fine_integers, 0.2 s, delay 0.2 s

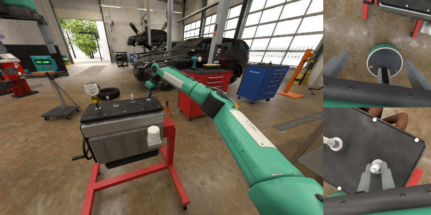R 846 -169 50, 34 27 -90, 60 -80 -1, 16. L 615 236 336, 0 0 -100, 0 -100 0, 110. Camera 143 -29 335, 84 -28 -47, -32 -95 0
84585,-16868,4999,-27743,-9250,-6338,1555,61487,23565,33634,31412,1,-38,11000

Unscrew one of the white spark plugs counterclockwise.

84808,-17076,5021,-24185,-15050,-5587,0,61443,23555,33653,31428,-7,-35,11000
